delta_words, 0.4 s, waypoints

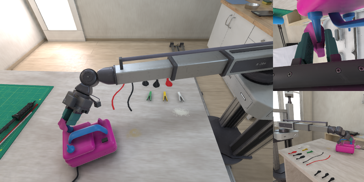R -274 454 303, -43 56 -70, 85 0 -53, 25. Base. Camera 617, -2 70 71, 100 2 0

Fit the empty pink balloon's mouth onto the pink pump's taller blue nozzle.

R right 1 down 1 away 2 tipaway 0 open 12 B500501500
